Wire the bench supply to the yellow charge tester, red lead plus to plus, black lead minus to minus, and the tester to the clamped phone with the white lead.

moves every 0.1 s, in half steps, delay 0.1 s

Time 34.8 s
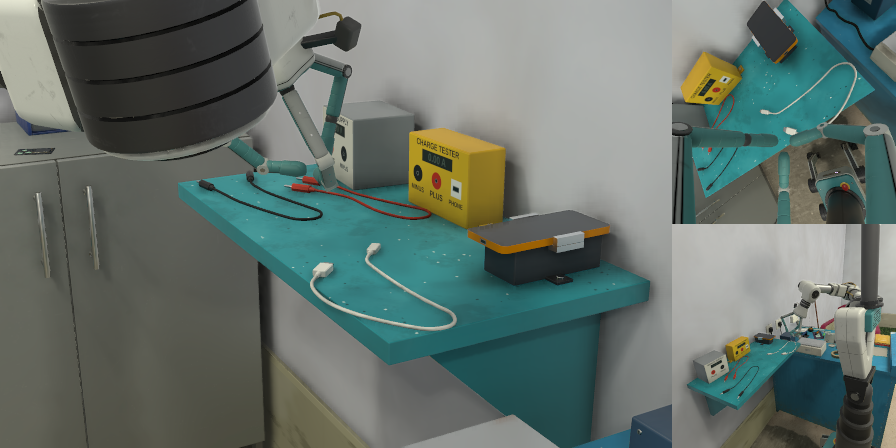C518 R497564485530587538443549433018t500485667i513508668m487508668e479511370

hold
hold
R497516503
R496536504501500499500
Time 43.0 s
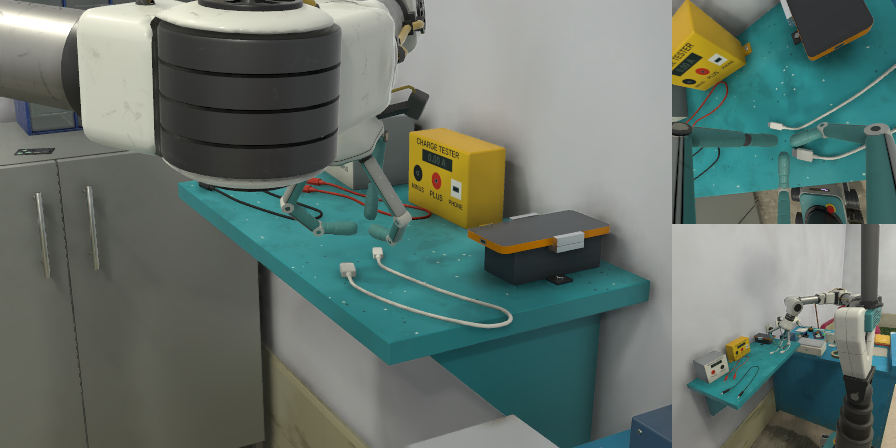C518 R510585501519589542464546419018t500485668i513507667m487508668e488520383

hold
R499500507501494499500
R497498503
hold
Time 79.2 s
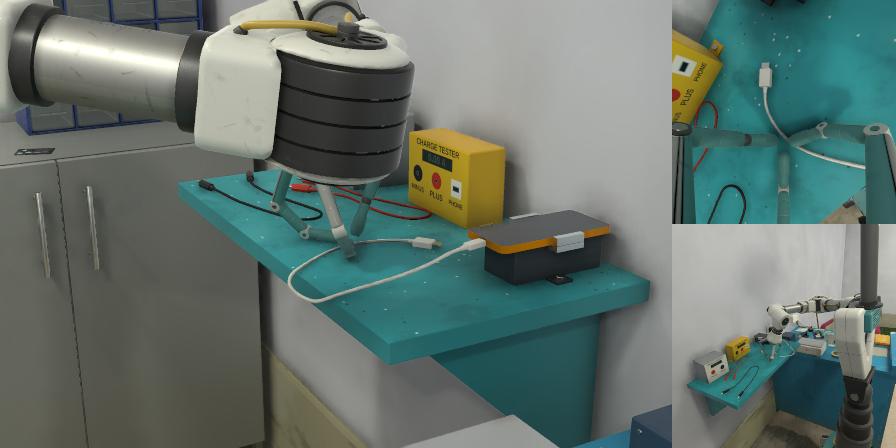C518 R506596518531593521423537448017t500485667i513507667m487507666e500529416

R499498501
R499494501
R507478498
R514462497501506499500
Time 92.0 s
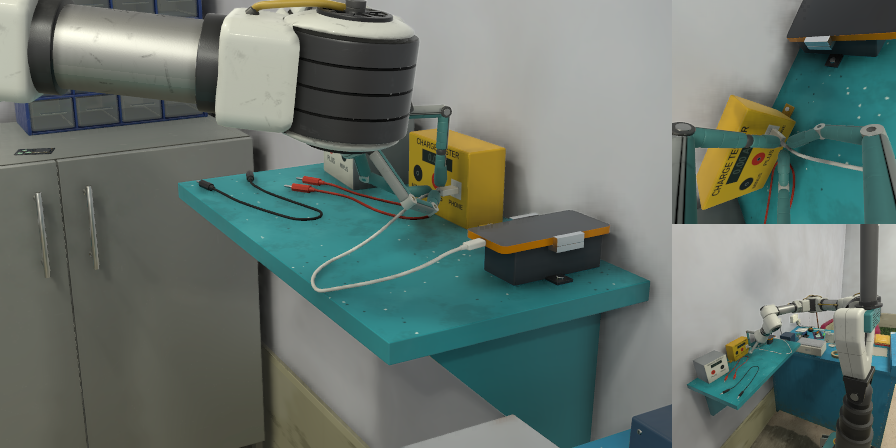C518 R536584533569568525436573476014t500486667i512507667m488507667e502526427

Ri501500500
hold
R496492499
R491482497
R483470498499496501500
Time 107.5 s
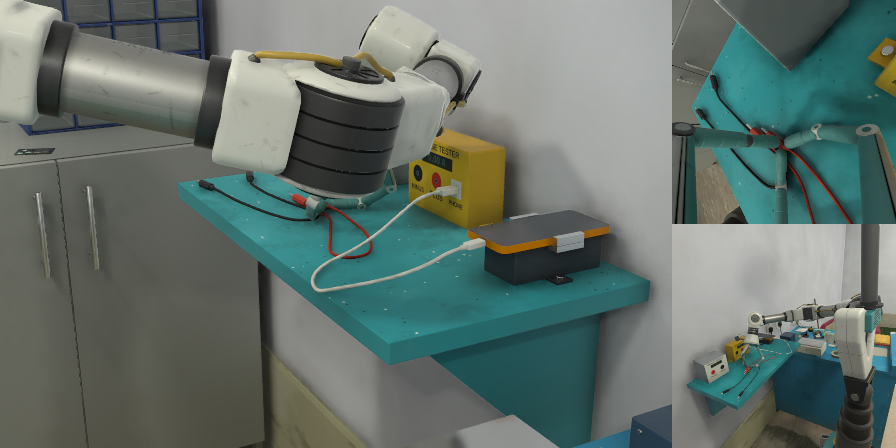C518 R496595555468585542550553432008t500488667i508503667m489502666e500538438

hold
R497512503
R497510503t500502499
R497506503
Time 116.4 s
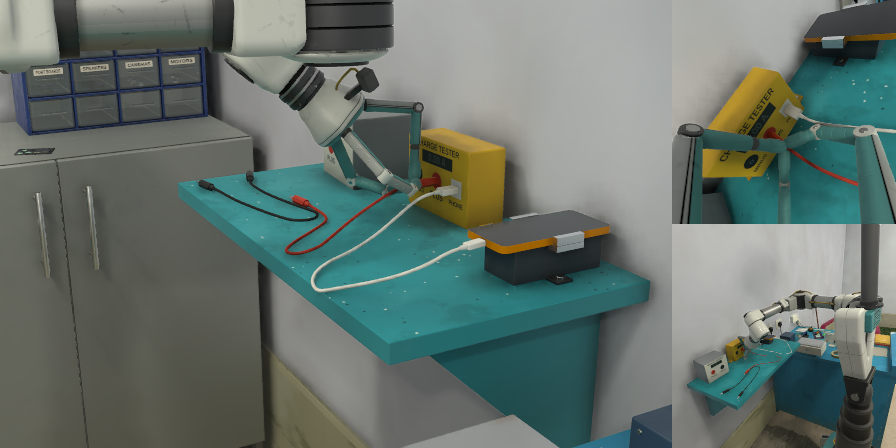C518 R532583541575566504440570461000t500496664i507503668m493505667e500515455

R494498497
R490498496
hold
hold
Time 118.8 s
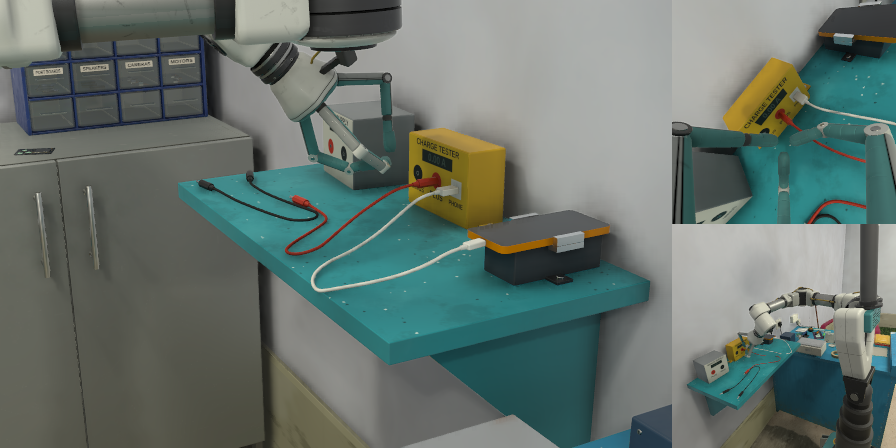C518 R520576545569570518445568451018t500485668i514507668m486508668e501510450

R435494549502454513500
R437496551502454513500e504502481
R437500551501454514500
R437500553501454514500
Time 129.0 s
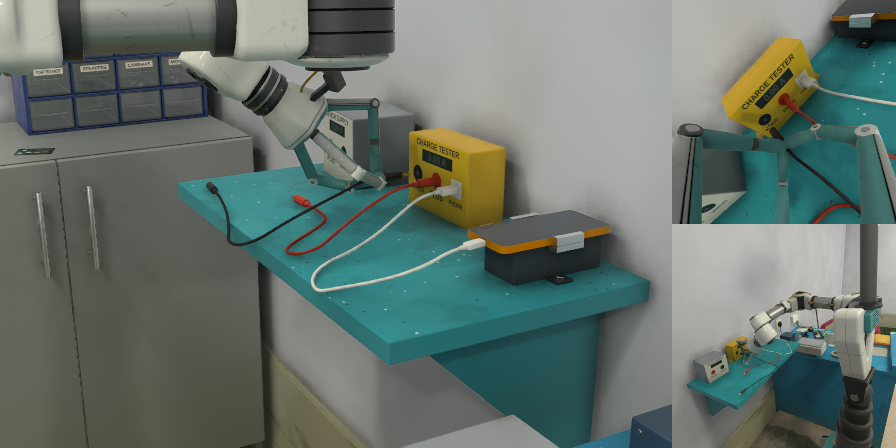C518 R520583550575563520452572450000t500497663i507503667m492502667e500516456

hold
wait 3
R502498504501500499500
R506500505503502497500
R509500505
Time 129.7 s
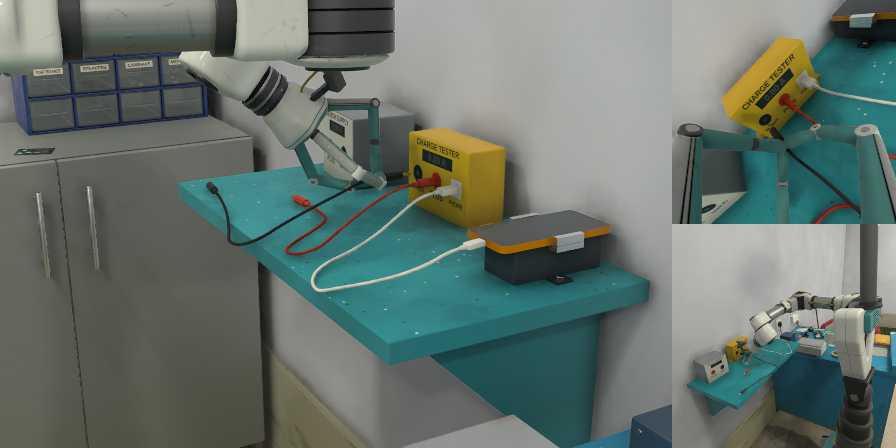C518 R520583550575563520452572450000t500497663i507503667m492502667e500516456

R509500505503502497500
R509500505
R506500505
R507498507
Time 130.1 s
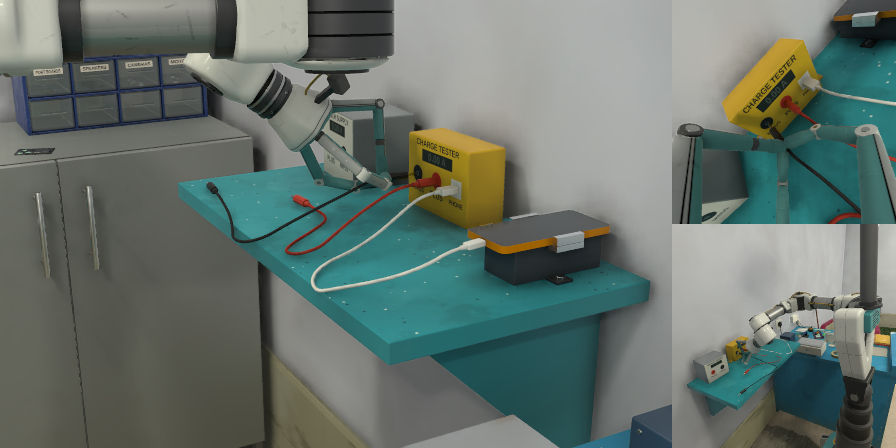C518 R522583551576562520453574452000t500497663i507503667m492502667e500517456

R509498508
hold
R503498503
hold
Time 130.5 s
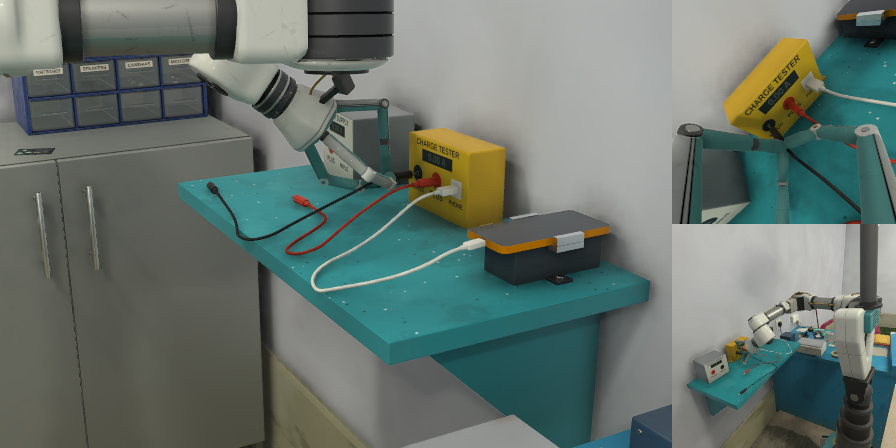C518 R524583552576562520453574452000t500497663i507503667m492502667e500517456

hold
hold
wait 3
R506498505
R516498509
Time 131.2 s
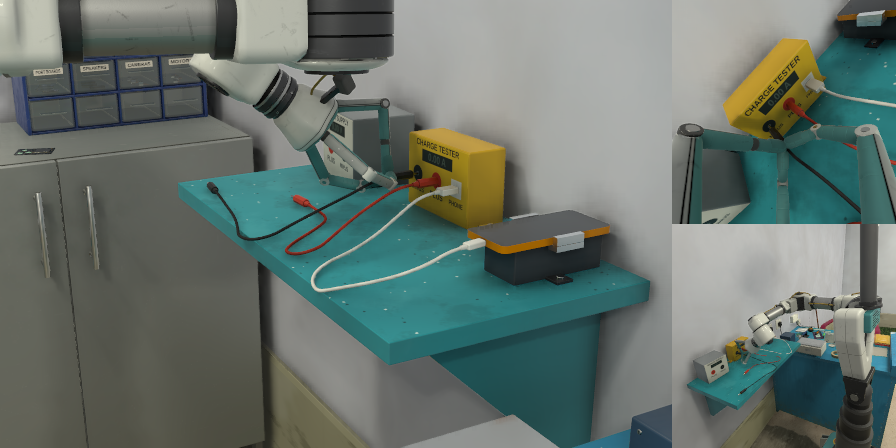C518 R524583551576562520453574452000t500497663i507503667m492502667e500517456

R523498513
R523498513
R519496512
hold
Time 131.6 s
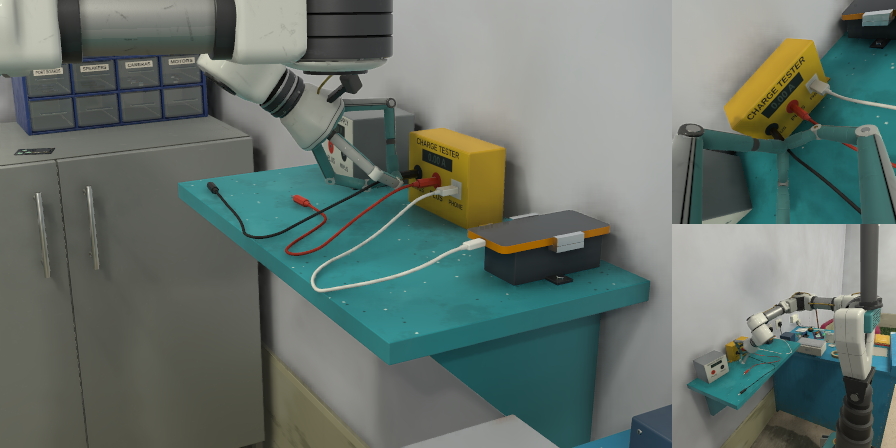C518 R526583553576562520453574452000t500498663i507503667m492503667e500517456

R510498507
hold
hold
R503500503
R497500500
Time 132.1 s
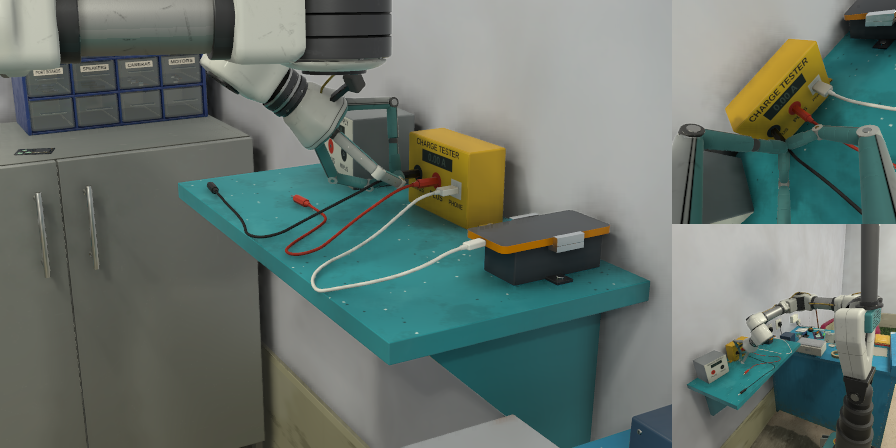C518 R527583553576562520453574452000t500498662i508504667m493504667e500517457

R494500497
R491498497
R491498497
hold
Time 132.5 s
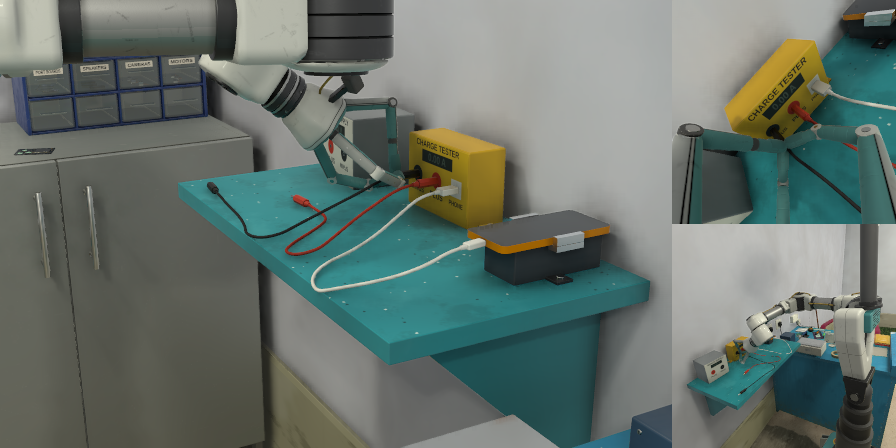C518 R526583553576562520453574452000t500497663i508503667m493502668e500517456

hold
hold
hold
hold
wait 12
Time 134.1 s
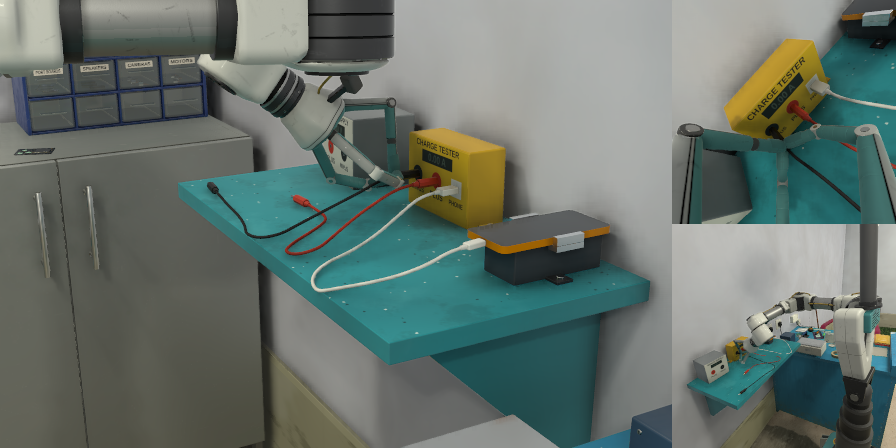C518 R526583552576562520453574452000t500497663i507502667m492502668e500517456

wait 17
Rt500503499i489496494m511496494
Rt500501500i492497495m508498495
Rt500494502i499501498m501502498
Rt500489504i505505500m495505500
Rt500489503i506506500m494506500
Ri506505501
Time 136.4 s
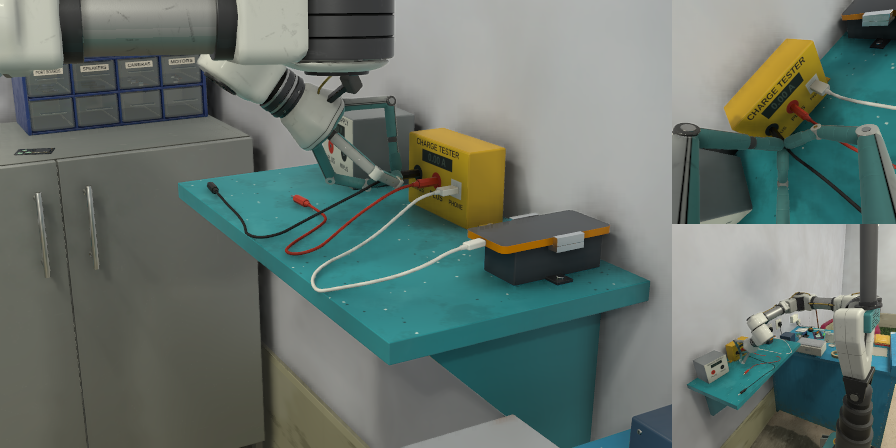C518 R526583552576562520453574452006t500490666i508504666m492504667e500517456

hold
R494490500
R490478496e501482496
R481466494500492500500i500499500
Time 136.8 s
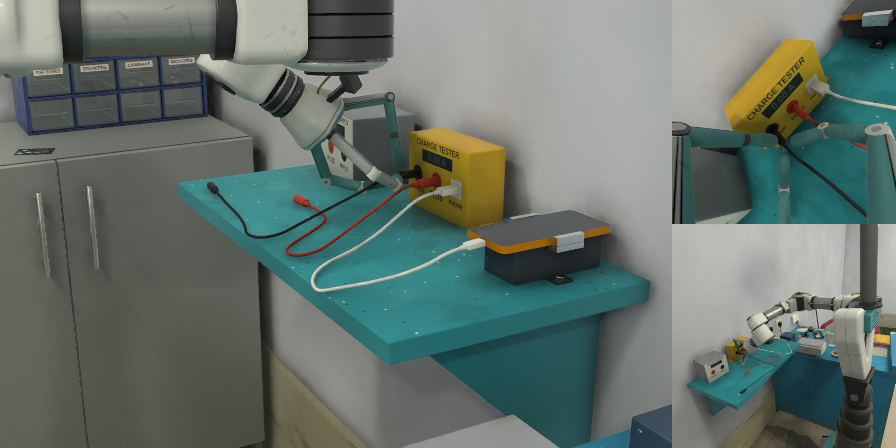C518 R526583552576562520453574452019t500484667i514509667m486508667e500516456

R474460492500484503500
R470462494500474506500
R470470494500464508500
R470478497500458511500
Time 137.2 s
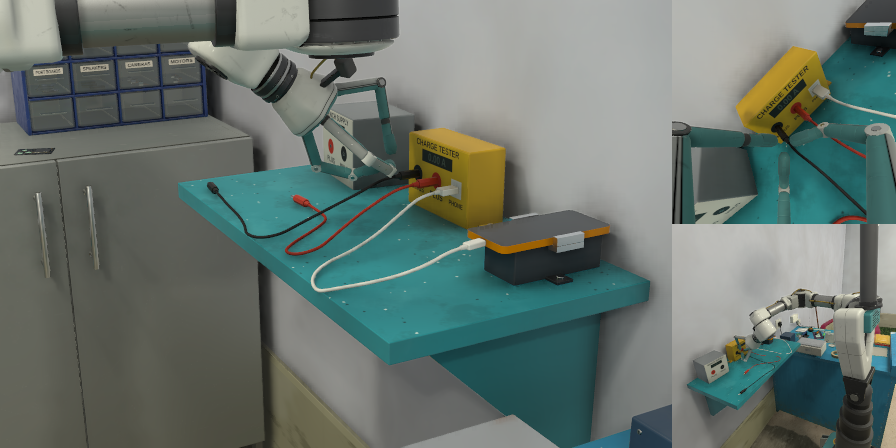C518 R522578552574563526456573449019t500484667i514508667m486508667e501512452

R472484498500454511500
R472488501500454511500
R472492501498452511500
R472494501498452511500
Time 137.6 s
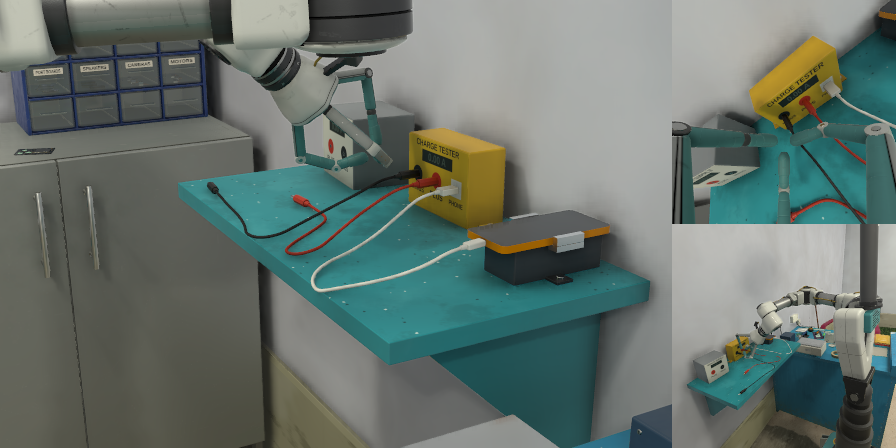C518 R516575552559567545467570437019t500484667i514508667m486508667e503510436

R475496501498452511500e497494429
R475498501496452513500
R476498502495452512500
R475500504495452512500
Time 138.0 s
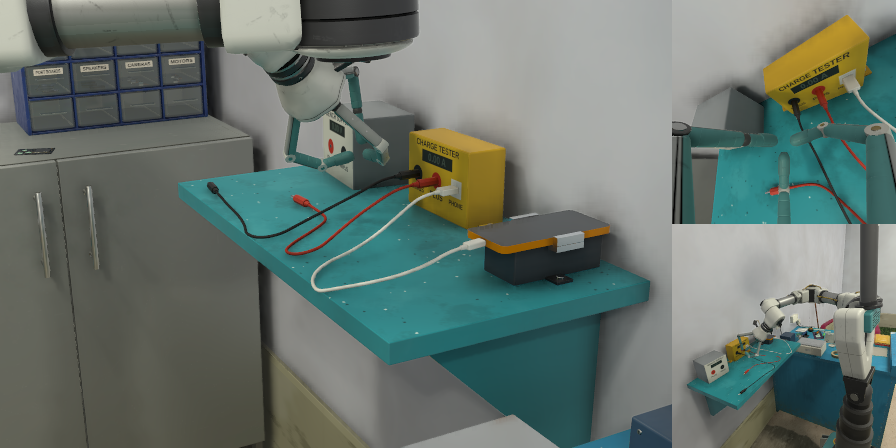C518 R512575553543571555479567429019t500484667i514508667m486508667e502509428

R475500504496454510500
R475502504495454509500
R475502504495454509500
R476504505492452509500
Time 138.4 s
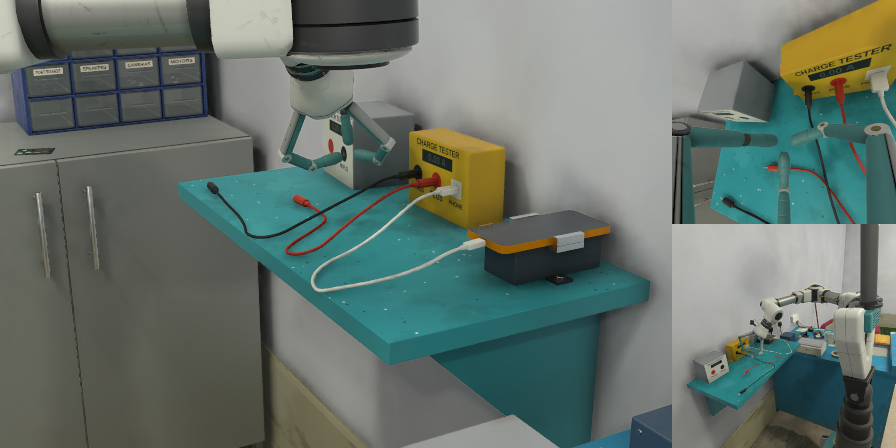C518 R505576554520576562497564423019t500484667i514508667m486508667e502511421

R476504505492452509500
R476506505492452509500
R475506504492452506500
R475506504492452506500
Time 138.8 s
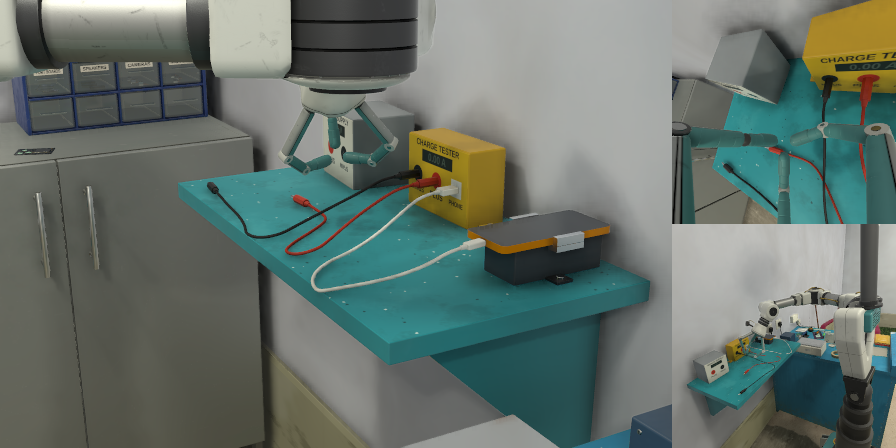C518 R501577554501579561513560421019t500484667i514508667m486508667e502515421

R475510504490452505500
R475512504490452505500
R476512505490452505500
R477514504492456503500
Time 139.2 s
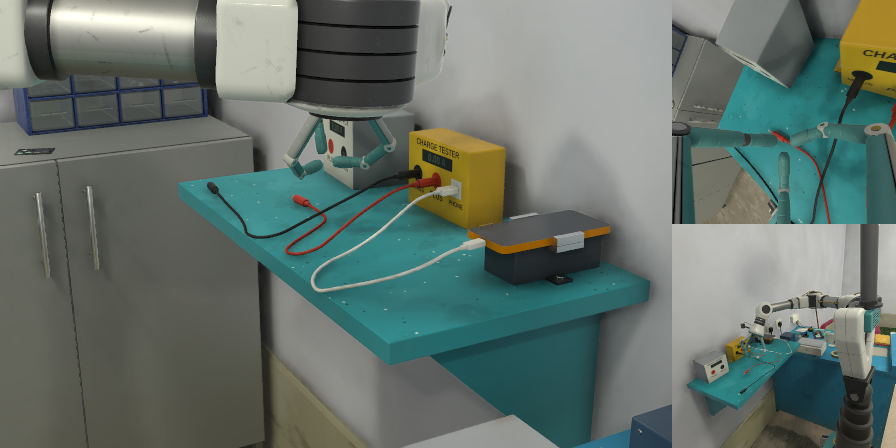C518 R496579554481583553535556425019t500484667i514508667m486508667e502521428

R480516504490464502500
R483518503494474500500
R486522503496484499500
R490520502497492500500
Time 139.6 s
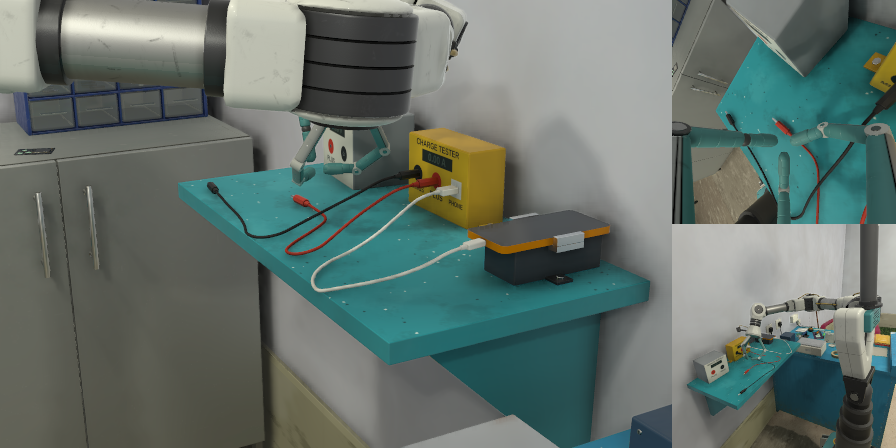C518 R492583554470584544549554431019t500484667i514508667m486508667e502524434

hold
hold
hold
hold
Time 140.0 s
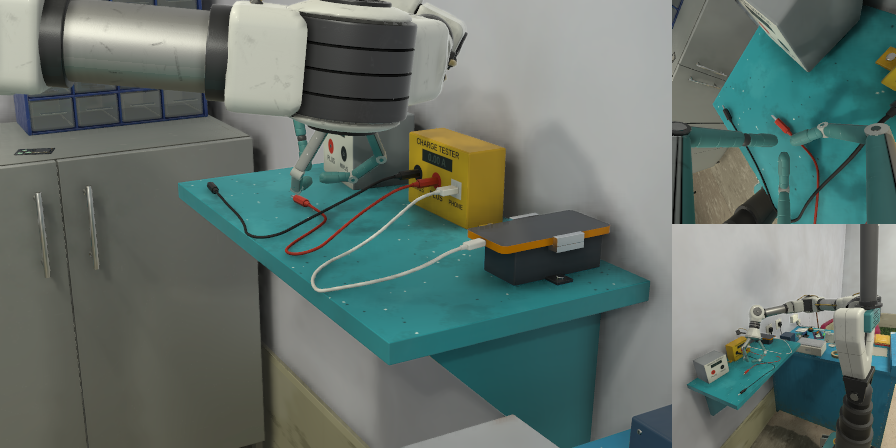C518 R491585554468585543550553432019t500484667i514508667m486508667e502525435

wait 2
R491512516500498500500
R484528529500494500500
R480542533
R485546527
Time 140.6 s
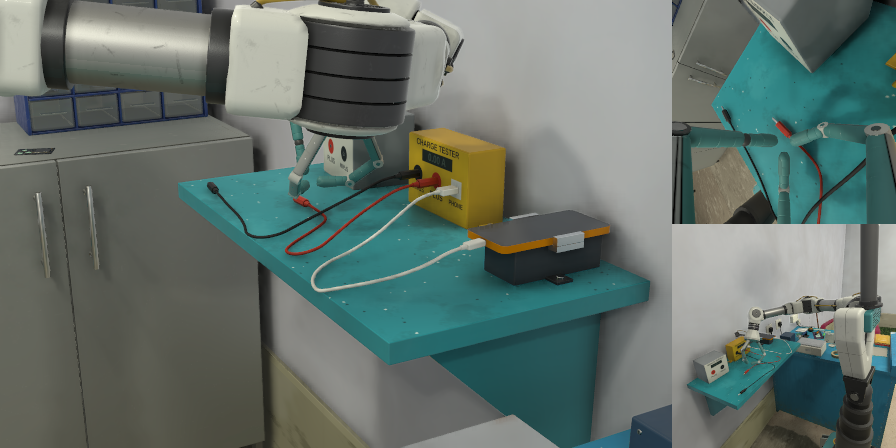C518 R490589557467585542552553433019t500484667i514508667m486508667e502527439

R488540516
R495530509
R496522504
R496520502t500502500i498499500m502499500
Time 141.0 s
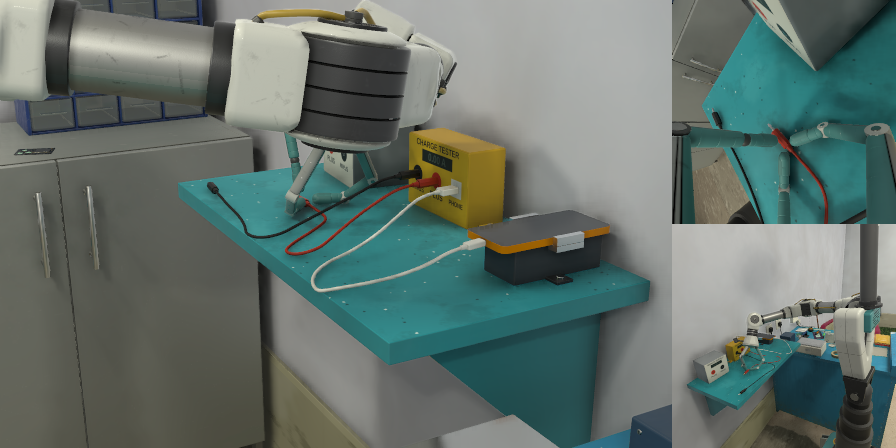C518 R489594559467585542552553433019t500484667i514508667m486508667e501530440

R497514500t500504500i496498500m504498500
R499514499t500504501i496499501
R499512499t500501500i496500501m504499501
R500514497t500499501i495499501m504499501
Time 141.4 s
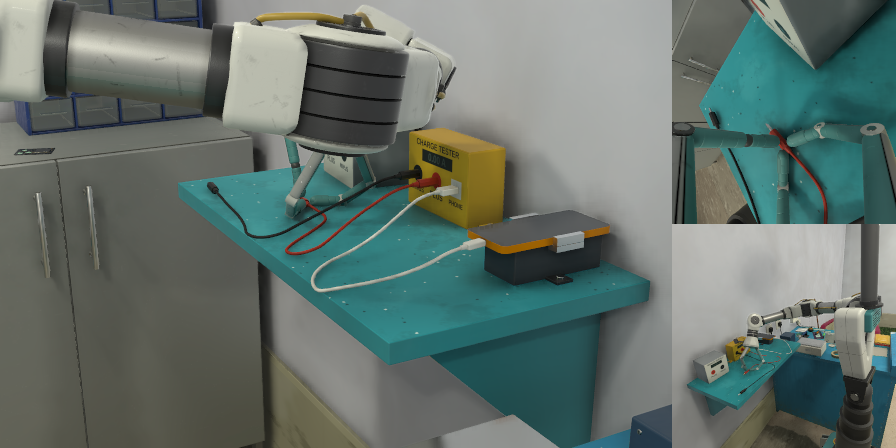C518 R489595559468585542552553433012t500487667i511505667m489505667e501530441

Rt500499500m505499500
Ri499501500m501502500
Rt500504498i496501498m504501498
Rt500506497i494501497m506501497
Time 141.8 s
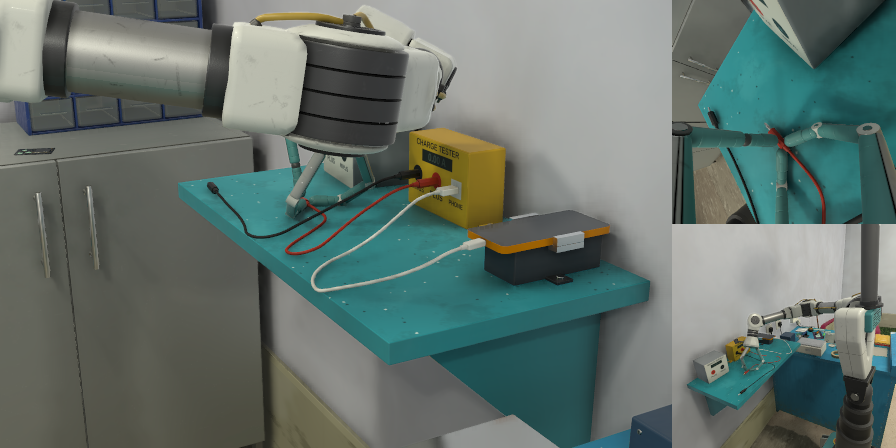C518 R489595559468585542552553433011t500485667i510502667m490503667e501530440

Rt500505498
hold
Rt500501501i494500498
R497510500
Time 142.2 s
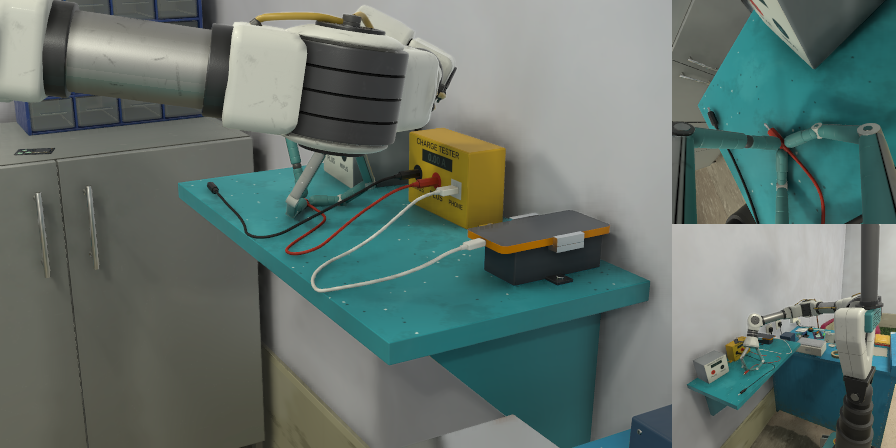C518 R489595559468585542552553433008t500489665i509503666m490502666e501530440

R497506500e501500496
R497502500
R497492500
R497482500
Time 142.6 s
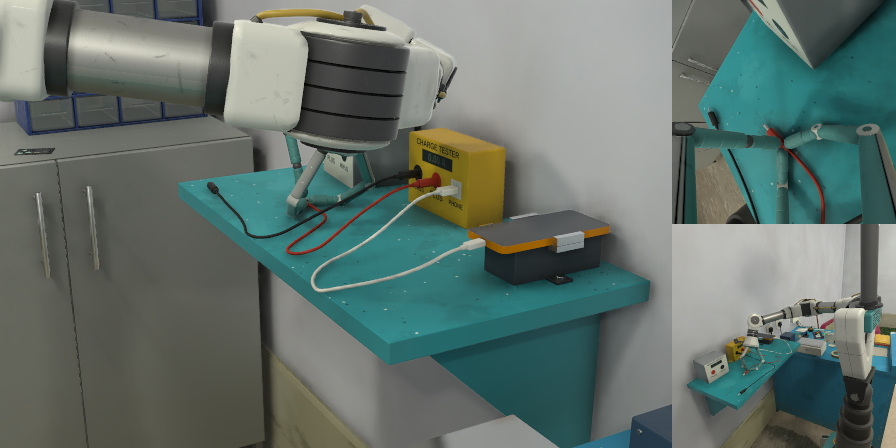C518 R489595559468585542552553433007t500489665i508503666m491503666e501530440

R497468500m506499497
R497458500t500503499i495498498m506497498
R497466500t500504498i494497497m506497497
Rt500504498i493497496m507497496
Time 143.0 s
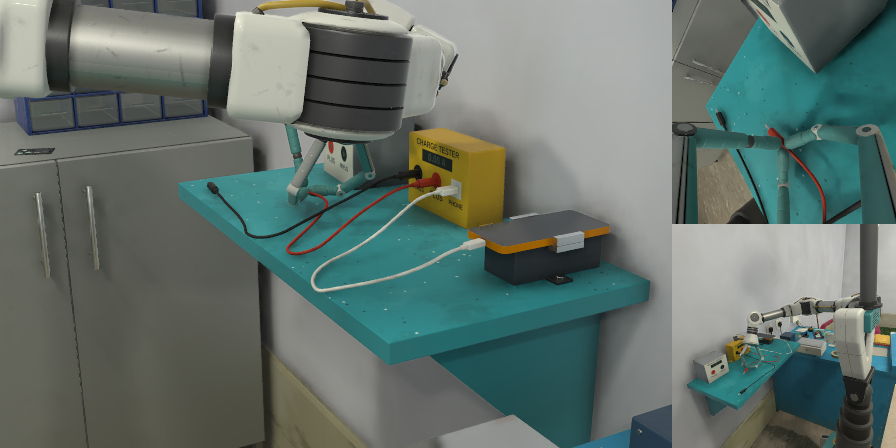C518 R489591559467585542552553433005t500490665i507503667m492503667e502527440

Rt500504498i491496495m508496495
Rt500504499m509496495
Ri490496495m510496495
Rt500503499i490496495
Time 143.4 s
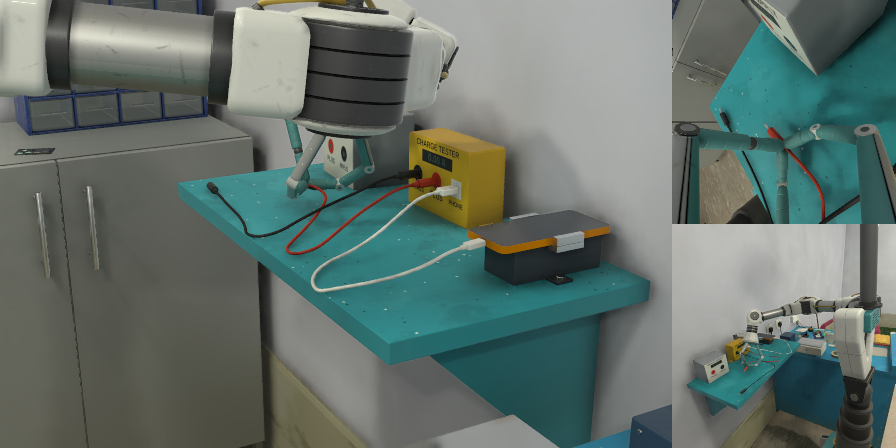C518 R489589559467585542552553433001t500494664i507502667m492502667e502526440

Rt500503499m511496495
R497494503
R496486504500506500500t500503499i489496494
R493480510501516501500
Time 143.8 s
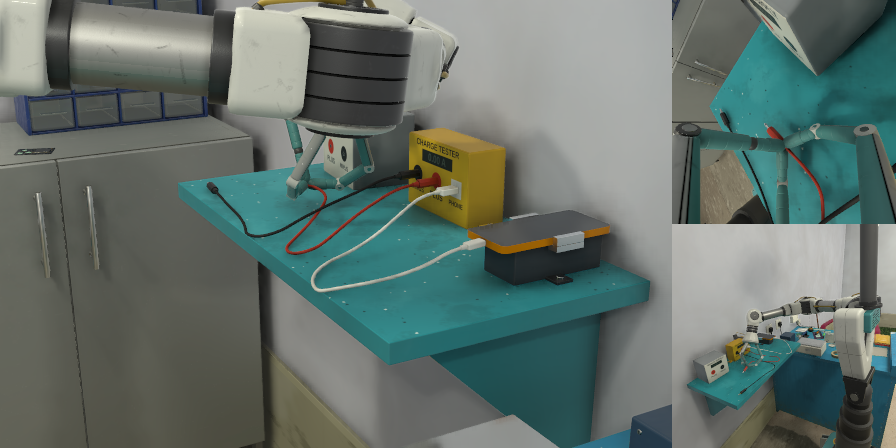C518 R489589559467585542552553433001t500495664i507502667m493502667e502526440

R491480516504528501500t500503499
R489482520504536501500
R488486522504540501500
R488488525506542503500
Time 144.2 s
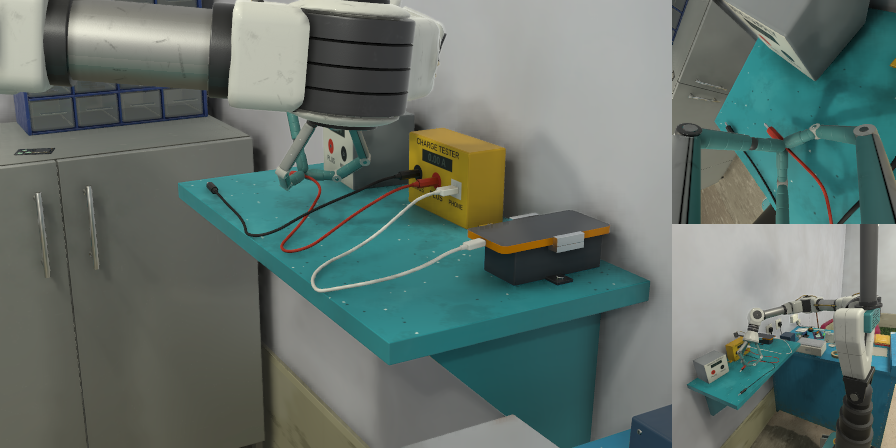C518 R488586562475583549538555426000t500495664i507502668m493502668e502523438

R487490526506542503500
R487492526506544503500
R487492526504544501500
R487494526506544500500
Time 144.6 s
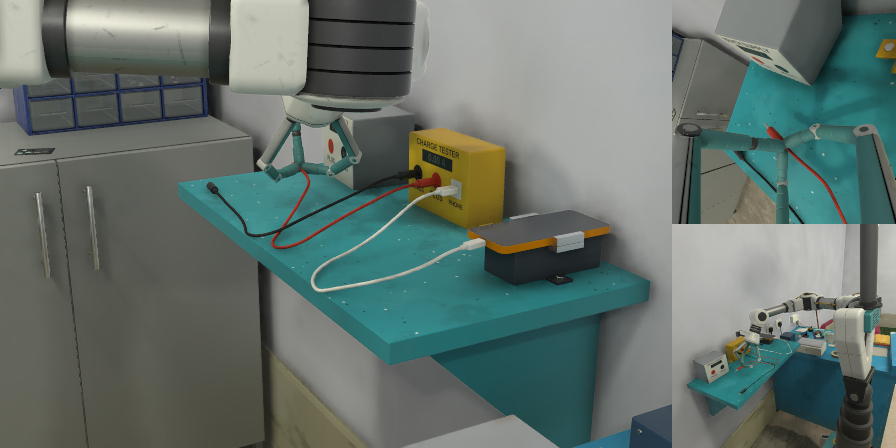C518 R488584566486582556520558421000t500495664i507502668m493502668e502521437

R488494527506544500500e499456518
R487496529506544500500e498456526
R487496529506544500500e497456533
R485496527506544500500e494462541
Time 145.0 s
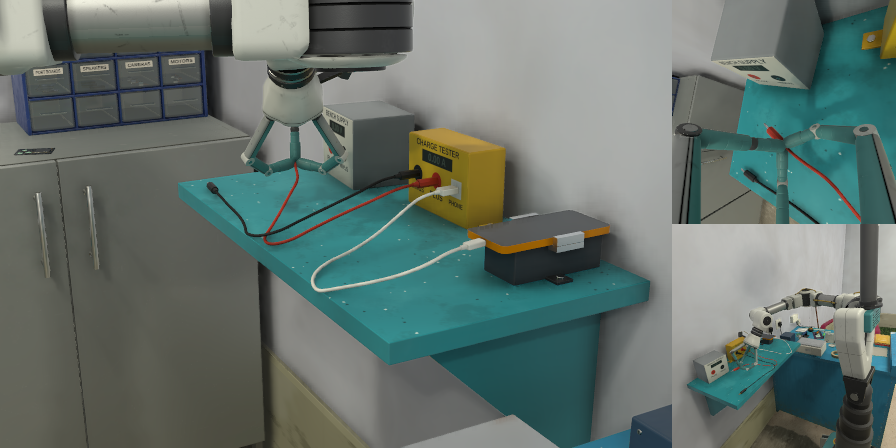C518 R487584572503580561497561421000t500495663i507502668m493502668e502512442

R488498527504544498500e495468544
R487496529504544498500e491474554
R490496529504544498500e491482554
R487496529504544498500e487486561
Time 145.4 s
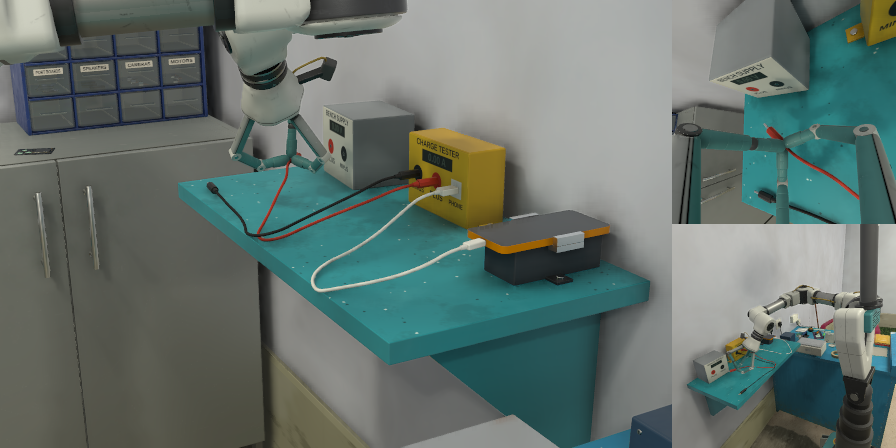C518 R486583576518578560478563425000t500495663i507502668m493502668e501507451

R488498530504544498500e484492567
R488498530506544497500e481496570
R488498530506544497500e479500573
R491498530506544497500
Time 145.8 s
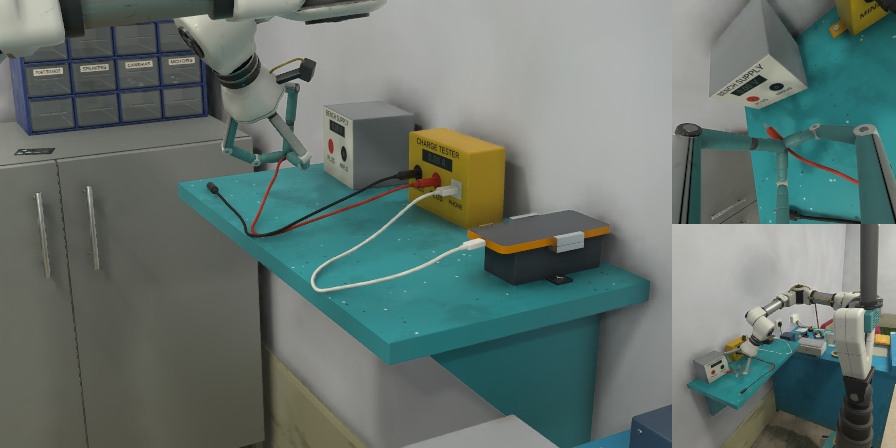C518 R486583580532576557463565433000t500495663i507502668m493502668e499506459

R491498530504544496500
R491498530504544496500
R490498532504544496500
R493500531504544496500
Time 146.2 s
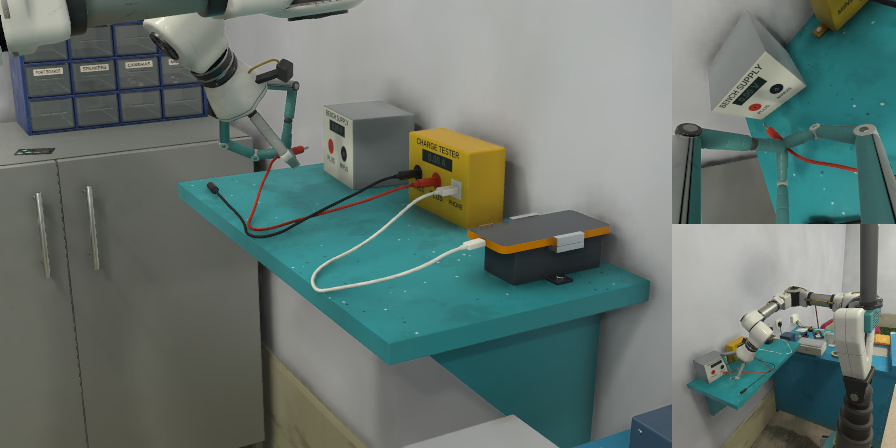C518 R486583585548574547447567448000t500495663i507502668m493502668e493507475

R493502531503544494500
R495502528503542494500
R497500527503538494500
R501500525501530496500
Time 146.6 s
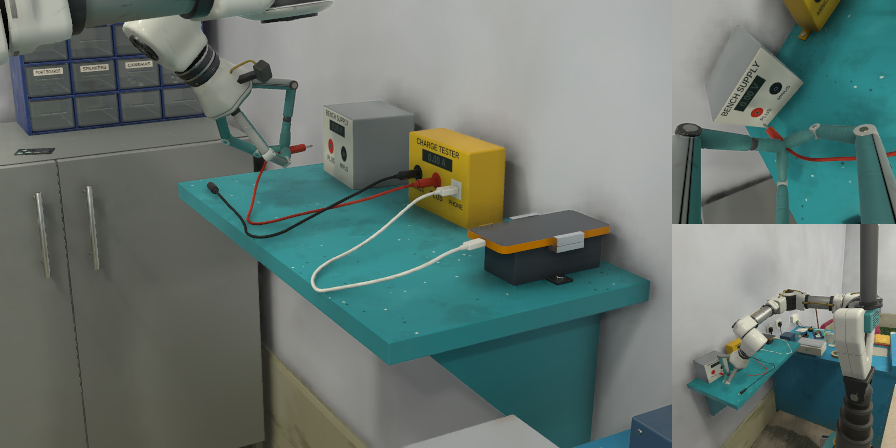C518 R486583589560572535438570464000t500495663i507502668m493502668e485509488

R504502523501524496500
R509502519503516497500
R512504517
R512502511
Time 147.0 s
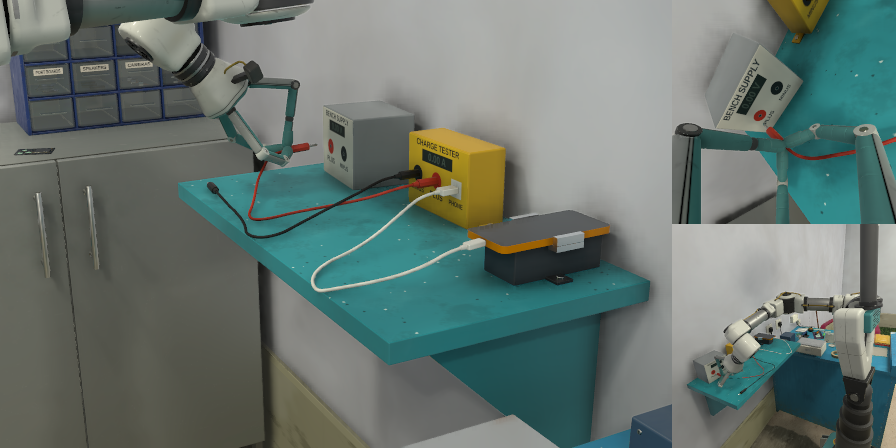C518 R488584592565570529436571471000t500495663i507502668m493502668e481510494

R507502507
hold
hold
hold
hold
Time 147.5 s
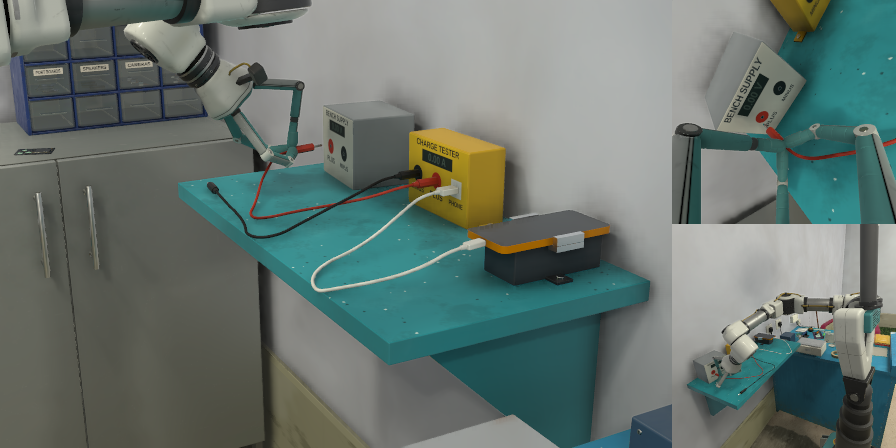C518 R489584593565570529436571472000t500495663i507502668m493502668e481511495

hold
hold
R499496499
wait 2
R503496497496504504500
R507496498495508509500
R510496501495510512500
R511496502496510510500
